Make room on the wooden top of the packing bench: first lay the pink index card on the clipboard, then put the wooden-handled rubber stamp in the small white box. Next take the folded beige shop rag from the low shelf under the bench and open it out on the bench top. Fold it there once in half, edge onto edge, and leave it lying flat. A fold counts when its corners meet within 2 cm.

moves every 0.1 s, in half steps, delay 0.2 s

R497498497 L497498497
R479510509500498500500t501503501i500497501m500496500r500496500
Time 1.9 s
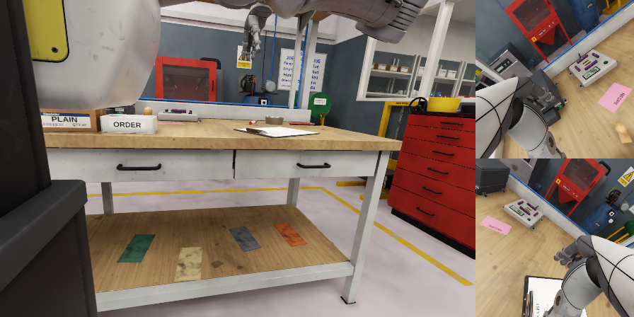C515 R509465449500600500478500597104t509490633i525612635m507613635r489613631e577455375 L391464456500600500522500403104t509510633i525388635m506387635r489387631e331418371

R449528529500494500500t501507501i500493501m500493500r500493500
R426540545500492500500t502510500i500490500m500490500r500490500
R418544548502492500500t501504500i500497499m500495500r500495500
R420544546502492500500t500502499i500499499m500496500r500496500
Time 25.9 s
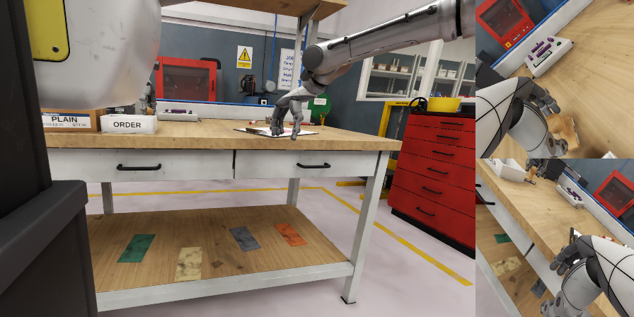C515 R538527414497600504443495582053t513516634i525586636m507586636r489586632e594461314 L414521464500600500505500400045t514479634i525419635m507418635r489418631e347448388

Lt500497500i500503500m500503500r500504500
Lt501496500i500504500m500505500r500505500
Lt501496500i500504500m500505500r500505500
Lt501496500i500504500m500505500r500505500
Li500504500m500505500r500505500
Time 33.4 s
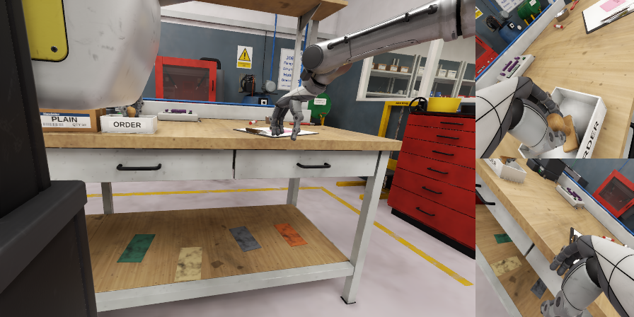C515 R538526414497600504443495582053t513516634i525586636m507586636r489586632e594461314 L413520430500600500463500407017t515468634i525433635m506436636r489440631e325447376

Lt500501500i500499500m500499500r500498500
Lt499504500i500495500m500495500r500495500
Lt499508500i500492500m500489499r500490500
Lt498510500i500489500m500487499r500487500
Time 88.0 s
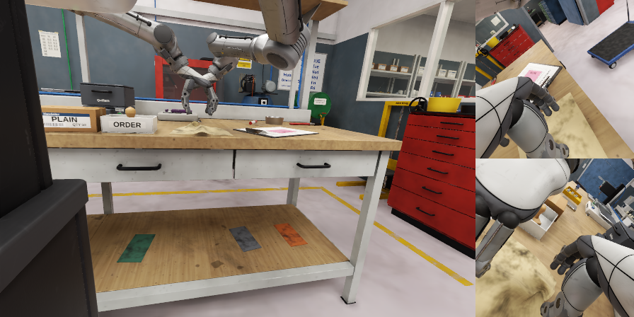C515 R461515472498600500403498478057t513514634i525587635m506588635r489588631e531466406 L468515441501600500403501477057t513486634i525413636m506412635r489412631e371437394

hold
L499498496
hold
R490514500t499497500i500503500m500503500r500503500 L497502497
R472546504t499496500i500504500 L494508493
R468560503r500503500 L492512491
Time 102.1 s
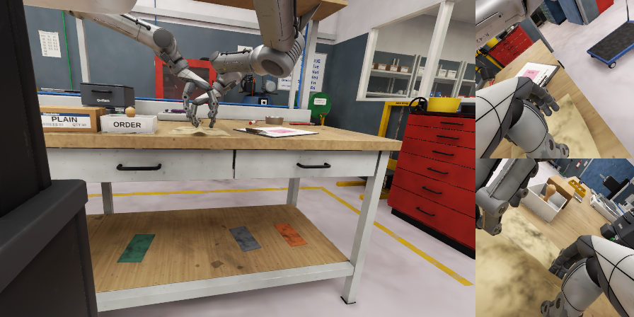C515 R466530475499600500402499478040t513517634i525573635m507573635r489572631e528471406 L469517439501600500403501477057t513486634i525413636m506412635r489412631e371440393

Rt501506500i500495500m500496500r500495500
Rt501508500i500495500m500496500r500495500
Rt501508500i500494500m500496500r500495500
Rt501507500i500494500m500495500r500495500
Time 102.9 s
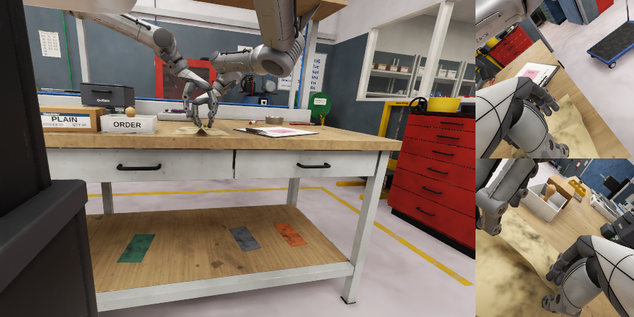C515 R466530475499600500402499478022t514524635i525561636m507563636r489559631e528471406 L469517439501600500403501477057t513486634i525413636m506412635r489412631e371440393

Rt501505500m500499500
Rt501509499i499497498m500500499r500497500
Rt502514498i498496498m499498499
Rt502515498i498495498m499496499
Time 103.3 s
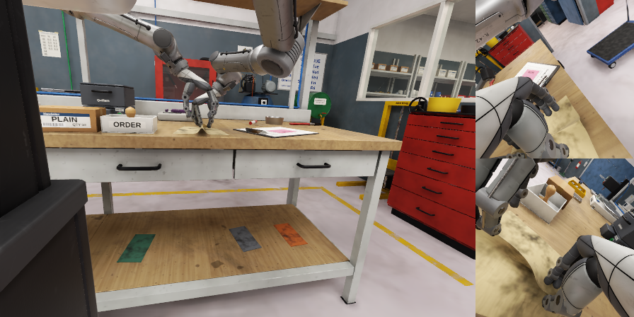C515 R466530475499600500403499478015t514524634i525553635m507558635r489553632e528471406 L469517439501600500403501477057t513486634i525413636m506412635r489412631e371440393

Rt501513498
Rt501512497
Rt501513497i499495498m500495498
Rt501513497
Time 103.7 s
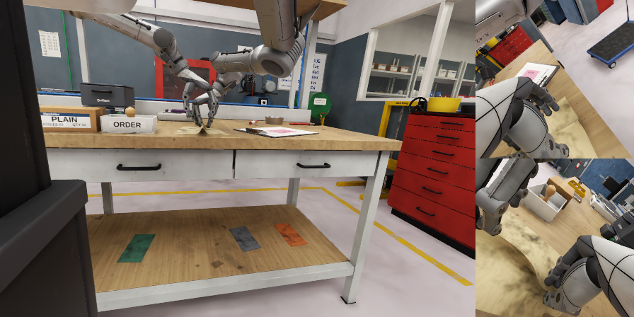C515 R466530475499600500402499478011t515528634i524552635m506559636r489551632e528471406 L469517439501600500403501477057t513486634i525413636m506412635r489412631e371440394

Rt501513497
Rt501513497
Rt501513497i499495498
Rt501513497
Rt501513497
Rt501513497
Rt501513497
Rt501513497
Rt501513497
Rt501513497
Rt501513497
Rt501513497
Rt501513497
Rt501513497
Rt501513497
Rt501513497
Rt501513497
Rt501513497
Rt501513497
R499506496t501513497
R499492496t501513497
R499478496t501513497
R499468496t501510498
R499462496t500506499i499496498m500498499
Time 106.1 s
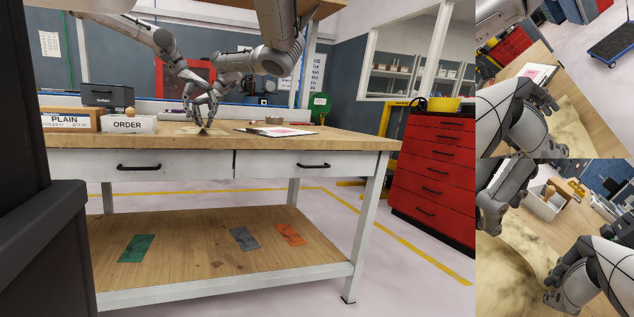C515 R466530475498600500402498478007t515531634i524551635m506558635r489551632e528471406 L469518439501600500403501477057t513486634i525413636m506412635r489412631e371440393

R497460495t500506499i499495498
R497462497t500506499m500498500
R500476498t500506499
R500490498t500506499
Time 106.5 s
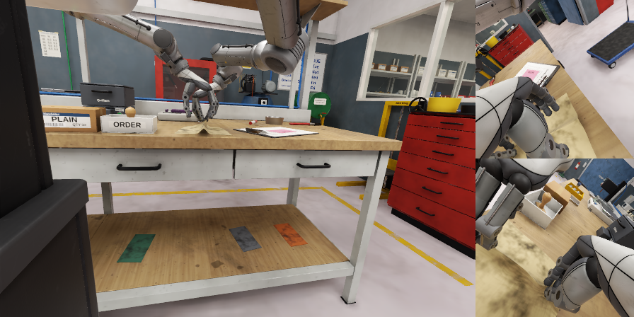C515 R466523475498600500402498478000t516537633i525551635m506554634r489551632e530469406 L469517439501600500403501477057t513486634i525413636m506412635r489412631e370439393

Rt500506499m500499500
Rt500506498m500498500
Rt500506498
Rt500507498
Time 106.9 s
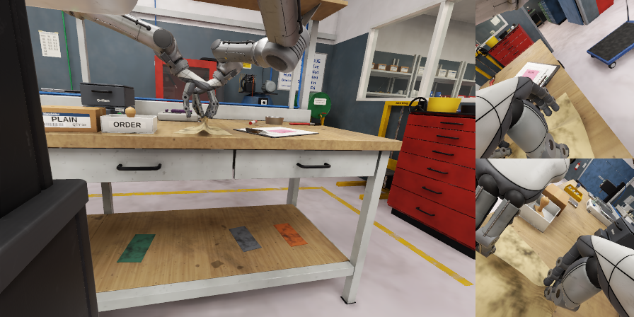C515 R466520475498600500402498478000t516537633i525552635m506553634r489551632e531467406 L469518439501600500403501477057t513486634i525413636m506412635r489412631e370439393

Rt500507498
R497498497t500507498
Rt500507498
Rt500507498
Rt500507498
Rt500507498
R498500498t500505499i499497499m500501500r500503500
R497504497t499498500i500508501m500511501r500512501
R497508497t498489501i501519502m500518501r500525502
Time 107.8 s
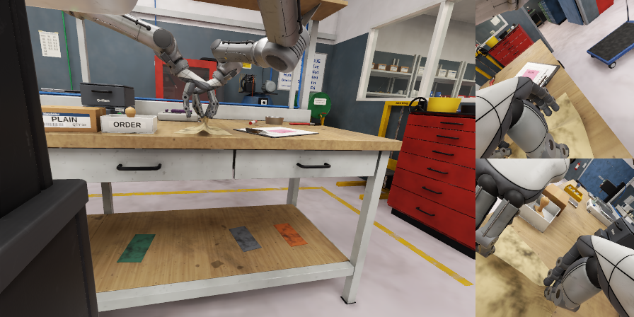C515 R466520475498600500403498478000t516537633i525551635m506552635r489551632e530467406 L469518439501600500403501477057t513486634i525413636m506412635r489412631e370439393

R497510497t498486501i500520501m500519501r500518500
R497512497i500519499m500515500
R499512496m500509500r500506498
R499514496i500506499r500505499
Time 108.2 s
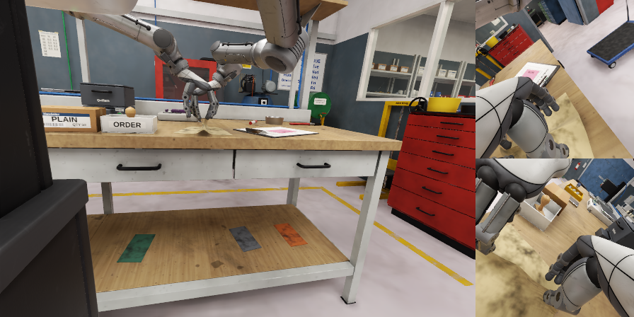C515 R466522475498600500403498478023t515528634i525566637m506569635r489572633e530468406 L469518439501600500403501477057t513486634i525413636m506412635r489412631e370439393

R497514497
R497514497
R499514496
R500514498
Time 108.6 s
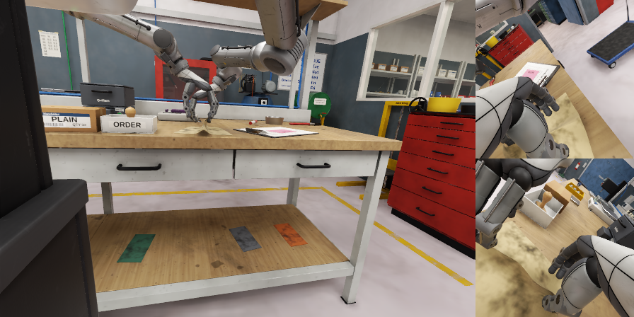C515 R465525475498600500403498478038t514524634i525578635m506578635r489578631e529470406 L469518439501600500403501477057t513486634i525413636m506412635r489412631e370439393

R500514498
R499512496
R499512496
R500510498
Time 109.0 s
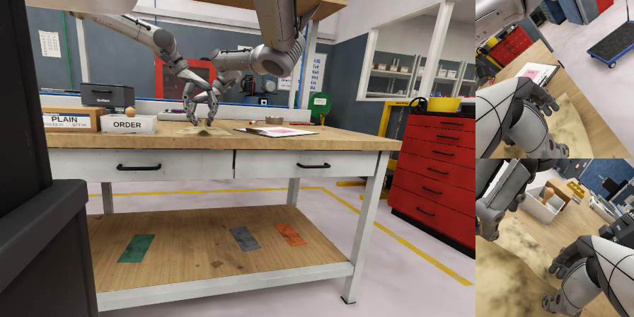C515 R465529475498600500402498478038t514524634i525578635m506578636r489578631e528471406 L469518439501600500403501477057t513486634i525413636m506412635r489412631e371439393

hold
hold
hold
R495504497t499496500i500503500m500503500r500503500
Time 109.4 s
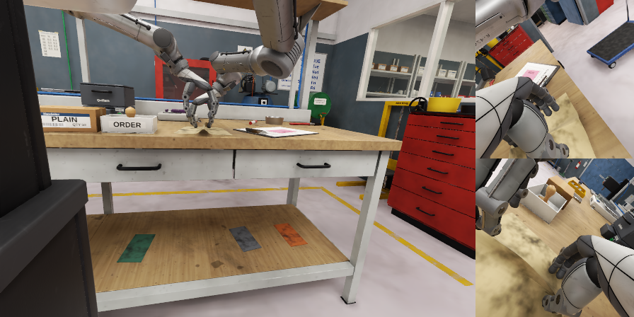C515 R466530475499600500402499478037t514524634i525578635m506578635r489578631e527472405 L469517439501600500403501477057t513486634i525413636m506412635r489412631e371439393

R495504495t499491500i500506500m500508500r500507500
R493504495t498487500i500509500m500512500r500510500
Rt497483499i500510500m500515499r500510500
R495504497t497481499i500511500m500517499r500510500
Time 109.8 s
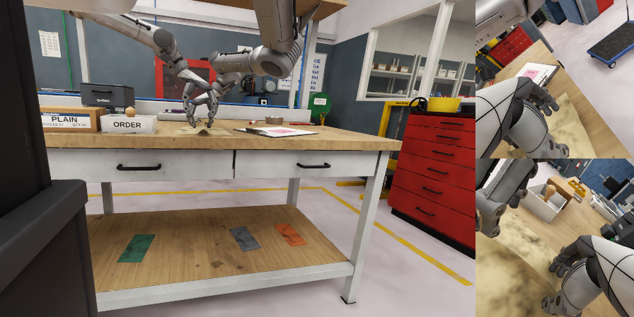C515 R465530474499600500402499478050t513519634i525584635m506585635r489585631e527472405 L469518439501600500403501477057t513486634i525413636m506412635r489412631e371440393

R495504495t497480498i500511500m500517498r500510500
R493502495t497481498i500513500m500516499r500511500
R493502495t498484497i500515499m500509500r500511500
Rt499495500i499516498m500503501r500511500
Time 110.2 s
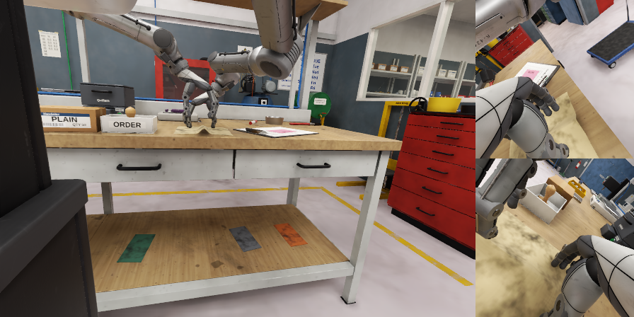C515 R464531474499600500402499478087t510497632i525596635m506604634r489597631e527472405 L469518439501600500403501477057t513486634i525413636m506412635r489412631e371440393

R493500495t500501502i499515497m500503502r500509500
Ri500507499m500503502r500507500
R495500495i500499501m500503501
R493502495i500495502
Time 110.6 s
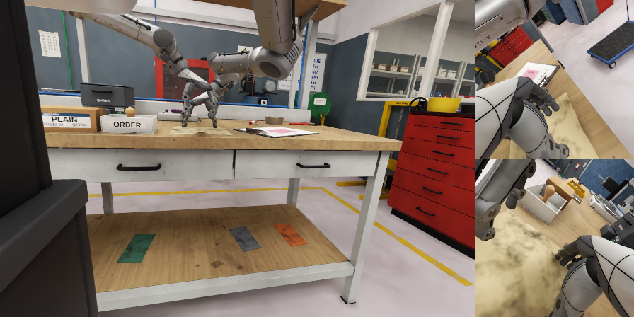C515 R463531474498600500403498478104t508488632i524617633m506611635r489611631e526473405 L469517439501600500403501477057t513486634i525413636m506412635r489412631e371440393

Rt500502500m500502500
R493502495
R493502495m500502500
R493502495
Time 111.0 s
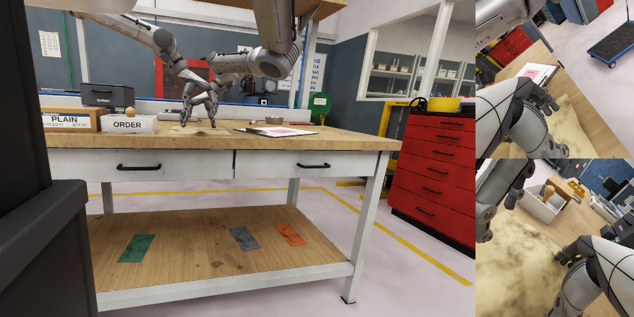C515 R462531474498600500402498478104t509489633i524613635m506613635r489613631e526473405 L469518439501600500403501477057t513486634i525413636m506412635r489412631e371440393

hold
R493502495
Rt500503501
R493502495
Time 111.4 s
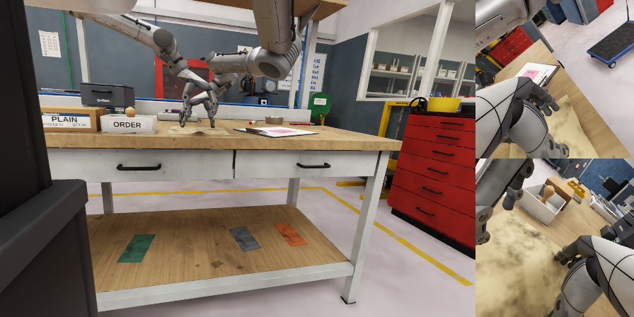C515 R461531474498600500402498478104t509490632i524613635m506613635r489613631e526473405 L469518439501600500403501477057t513486634i525413636m506412635r489412631e371440393

R493502495t501504501
R493502495
R493502495t501504501m500500501
hold
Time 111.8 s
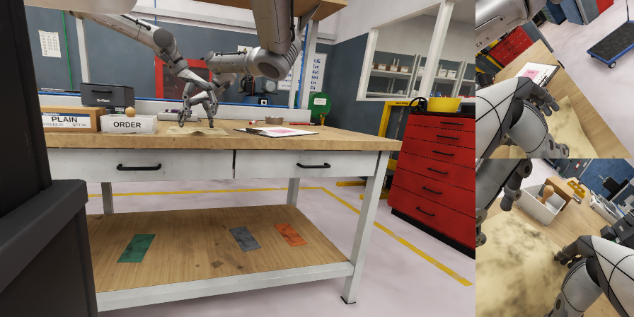C515 R460531473498600500402498478104t509491633i524613635m506614635r489613631e525473406 L469518439501600500403501477057t513486634i525413636m506412635r489412631e371440393

Rm500499500
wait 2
R499488496t501507502i500496501m500495500r500497500
R499476496t501509501i500492501m500492500r500493500e502484508
R504478499t502510500i501490500m500490500r500490500
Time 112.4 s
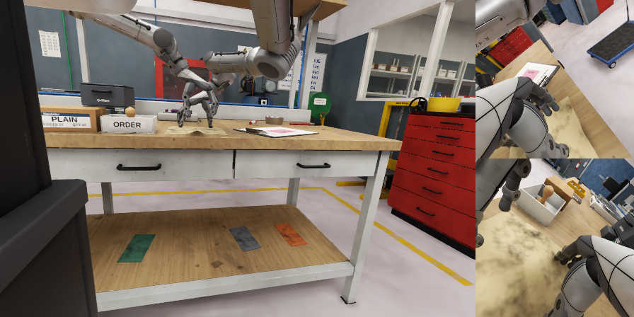C515 R460531473498600500402499478104t509492633i524613635m506614635r489613631e525473406 L469518439501600500403501477057t513486634i525413636m506412635r489412631e371440393

R512490499t501508499i501490499m500490500r500490500
R512496499t501508500i500491500m500490500r500490500
R512498499t501505500i500490500m500490500r500490500
R512498499t501505500i500494500m500494500r500490500
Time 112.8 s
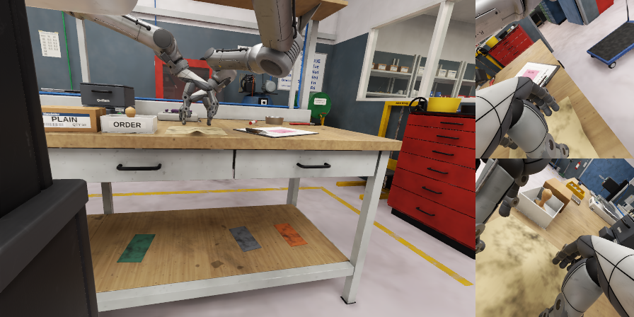C515 R461528474498600500402498478081t511504634i525600635m506602635r489602631e527471406 L469518439501600500403501477057t513486634i525413636m506412635r489412631e371440393

R515498501t501504500i500495500m500495500r500495500
R515498501t501504500i500497500m500495500r500497500
R512496499t501515499i499490500m500495500
R512496499t500501500i500499500m500499500
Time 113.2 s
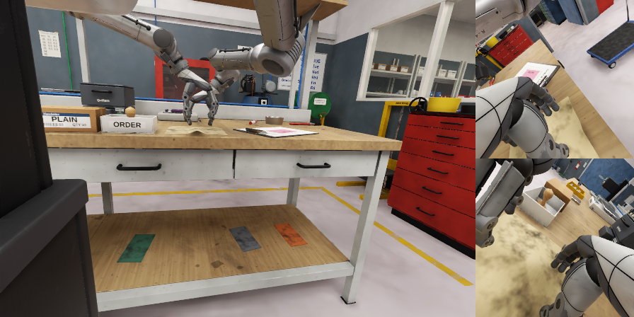C515 R464528474498600500403498478065t512511634i525591635m506592635r489591631e528471406 L469518439501600500403501477057t513486634i525413636m506412635r489412631e371440393

R512498499m501500500
R506504499m500501500
R502508498
R499510496
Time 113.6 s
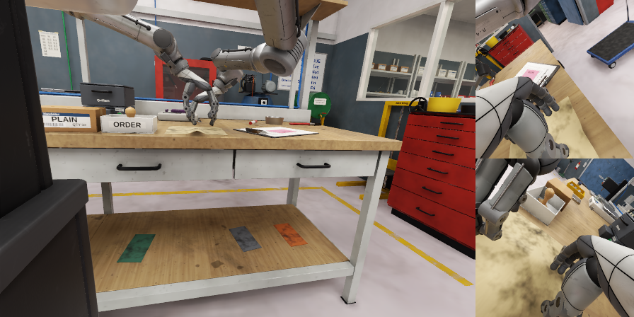C515 R467528475498600500402498478057t513515634i525588635m507589635r489590631e529470406 L469518439501600500403501477057t513486634i525413636m506412635r489412631e370440393

R499508496
R498508498
R498506498
hold
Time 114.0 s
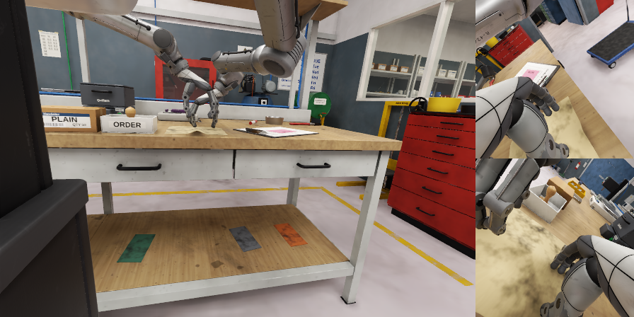C515 R467530475498600500403498478060t512513634i525589635m506589635r489590631e529471405 L469518439501600500403501477057t513486634i525413636m506412635r489412631e370440393

hold
hold
hold
Rm500499500
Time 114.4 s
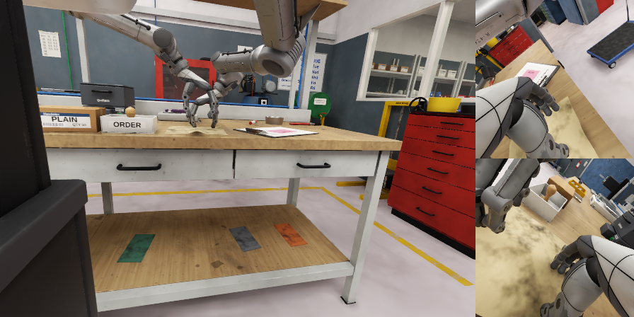C515 R467530475499600500402499478060t512513634i525589635m506589635r489590631e528471406 L469517439501600500403501477057t513486634i525413636m506412635r489412631e371440393

Rt500503500i500498500m500498500r500498500
R497504497t501505500i500495500m500495500r500495500
R495504495r500495500
R493504495i500495500m500495500r500495500
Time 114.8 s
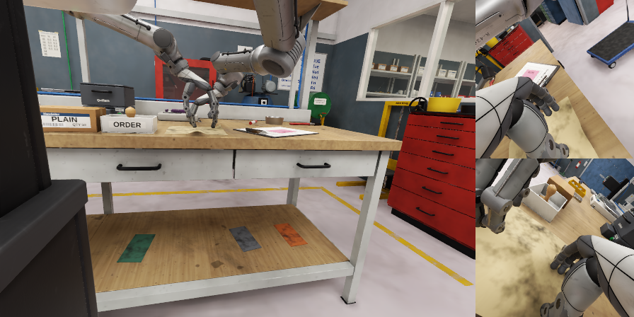C515 R467530475499600500402499478058t512513634i525588635m506588635r489588631e528471406 L469518439501600500403501477057t513486634i525413636m506412635r489412631e371440393

R491504496t501505500i500495500m500495500r500495500
R490504494i500495500m500495500r500495500
R492504493t501505500i500495500m500495500r500495500
R493504495i500495500m500495500r500495500
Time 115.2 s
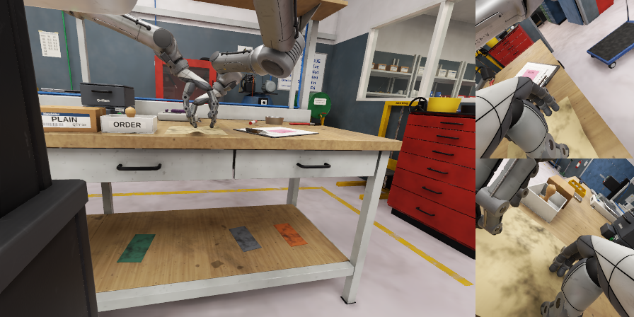C515 R466530475499600500402499478049t513516634i525581635m506581635r489582632e528471406 L469518439501600500403501477057t513486634i525413636m506412635r489412631e371440393

R493504495t501505500i500495500m500495500r500495500
R492504493t501505500i500495500m500495500r500495500
R490504494t501505500i500495500m500495500r500495500
Rt501506500i500495500m500495500r500495500
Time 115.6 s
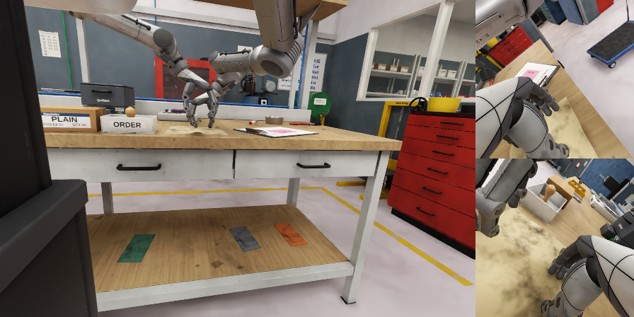C515 R465530475499600500402499478042t513517634i525575636m506575635r489575631e527472406 L469518439501600500403501477057t513486634i525413636m506412635r489412631e371440393

R493506495i500494500m500495500r500495500
R490506494t501506500i500494500m500495500r500494500
R490506494t501506500i500494500m500495500r500494500
R493506495t501506500i500494500m500495500r500494500
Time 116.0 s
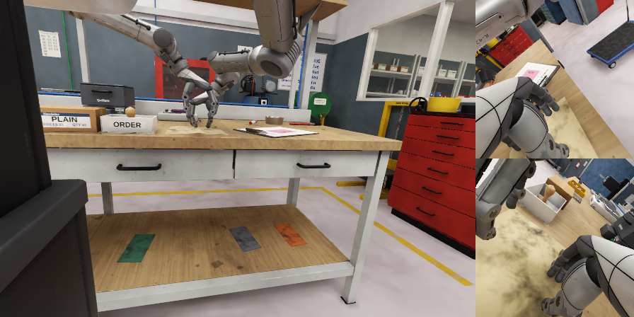C515 R464530474499600500402499478033t514520634i525569636m506569635r489568632e527472406 L469517439501600500403501477057t513486634i525413636m506412635r489412631e371440393

R493506495t501506500i500494500m500495500r500494500
R492506493t501506500i500493500m500495500r500494500
R494506493t501507500i500493500m500495500r500494500
R494506493t501507500i500493499m500494500r500494500
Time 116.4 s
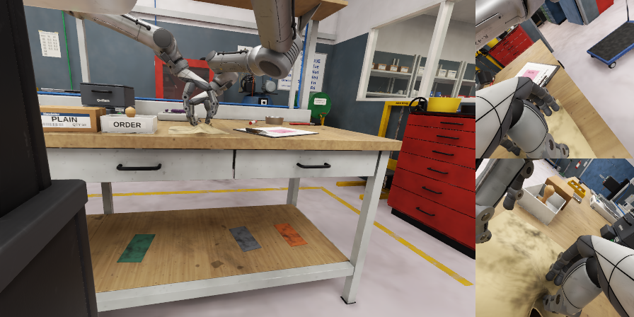C515 R462530474499600500402499478021t514525634i525562636m506563636r489560632e526472406 L469517439501600500403501477057t513486634i525413636m506412635r489412631e371440393

R492506493t501508500i500493499m500494500r500494500
R492506493t501507500m500494500
R493506495t501508499m500494499
Rt501508500
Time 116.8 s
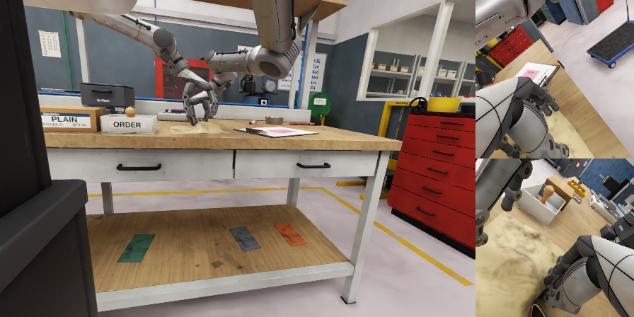C515 R461530474499600500402499478007t515531635i525553635m506556636r489553632e526472406 L469518439501600500403501477057t513486634i525413636m506412635r489412631e371440393

Rt501513497i498496499m500497498
Rt503529489i496487494m499492495
Rt506543478i493478488m499486492
Rt506545476i493477487m499485492
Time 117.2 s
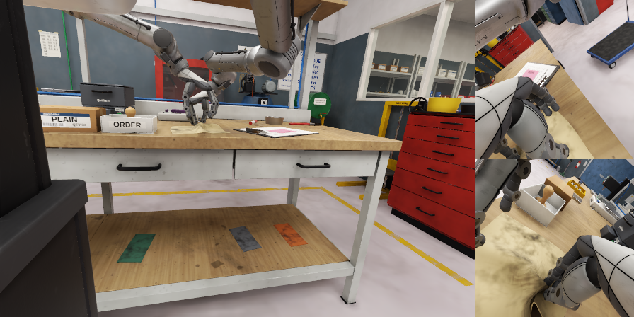C515 R461530474499600500402499478001t516535635i524551635m507553636r489552632e526472406 L469517439501600500403501477057t513486634i525413636m506412635r489412631e371440393

R499506494t506545477
Rt506544477
Rt506545477
Rt506545476
Rt506545476
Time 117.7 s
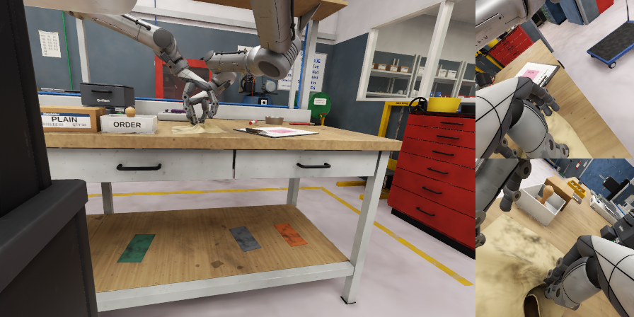C515 R460530474498600500402499478000t516537634i525552635m506552635r489552632e526472406 L469518439501600500403501477057t513486634i525413636m506412635r489412631e371440393

R499506496t506543478i493477488m499487493
R502506500t502527488i497493496m501501498r499511501
R502504502t498495499i502520503m500521502r499530502
R503504505t495473500i501539501m500538500r500539500
R503504505t494465501i500534500m499535500r501526498
R503506505t496476500i498532497m499526498r501513498
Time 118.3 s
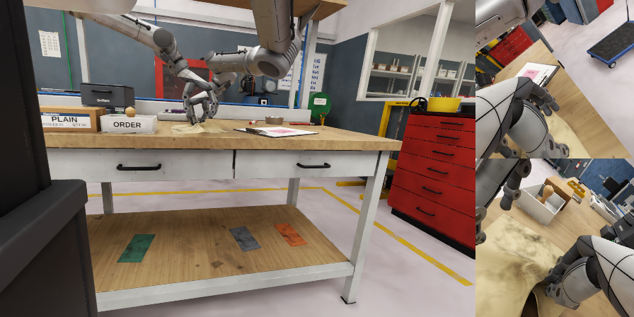C515 R461530474498600500403498478000t517541633i525556636m507558635r488565633e525472406 L469517439501600500403501477057t513486634i525413636m506412635r489412631e371440393

R503504505t498488499i497520495m498516497r500504499
R503504505t499493500i499505499m500504500
R505502505i501496501m501496501
R505502505i502493503
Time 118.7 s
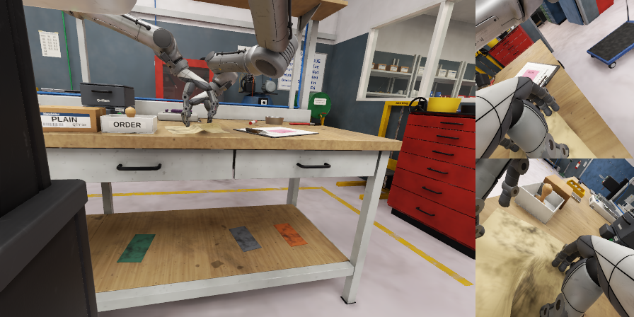C515 R462531476499600500402499478072t512510634i524598634m506597634r489593632e524471407 L469517439501600500403501477057t513486634i525413636m506412635r489412631e371440393

R503502505t500499500m500496501
R503502505t500508500i500494500m500499500r500497500
R506504507t501519499i499490499m500498500r500496500
R506504507t502528497i499486499m500494500
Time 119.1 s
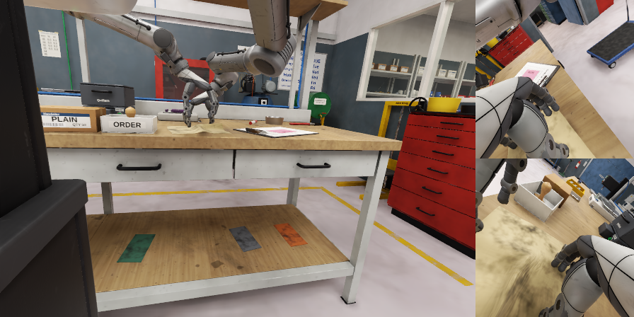C515 R463530478499600500402499478072t511506634i525594636m507594635r489593631e522471408 L469517439501600500403501477057t513486634i525413636m506412635r489412631e371440393

R503504505t501522497i499489499m500493499r500495500
R501502506t500510499i500493500m500492500r500493500
R503502505t499500501i500496500m500493500r500490500
R505502505t498497501r500491500
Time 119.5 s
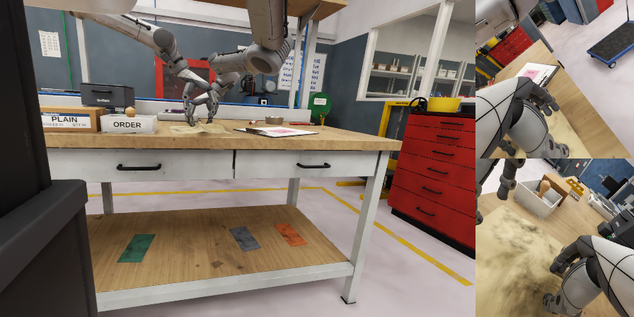C515 R464531480498600500403498478038t515530632i524580635m507589634r489588631e520470409 L469518439501600500403501477057t513486634i525413636m506412635r489412631e371440393

R505502505t499497501m500496500r500493500
R503502505t499496501r500496500
R504502507t499495502m500498501r500497500
R506502507i501500501
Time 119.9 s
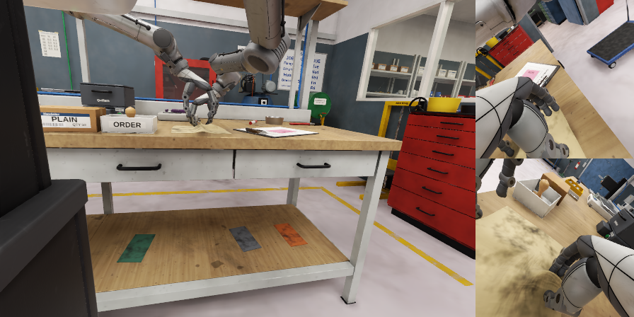C515 R465531482498600500403498478032t516531632i524576635m507582634r489577631e518469410 L469517439501600500403501477057t513486634i525413636m506412635r489412631e371440393

R505502505r500498500
R505504505m500499500r500498500
R505504503t499497501i500499500m500498500r500498500
R502504502
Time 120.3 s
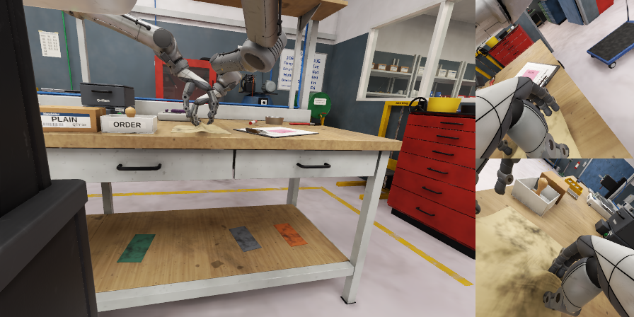C515 R466530484498600500402498478032t515529633i525576635m507580635r489574631e516467411 L469517439501600500403501477057t513486634i525413636m506412635r489412631e371440393

Ri500499500r500499500
R499504496t499497500i500499500m500499500r500499500
Ri500499500r500499500
hold
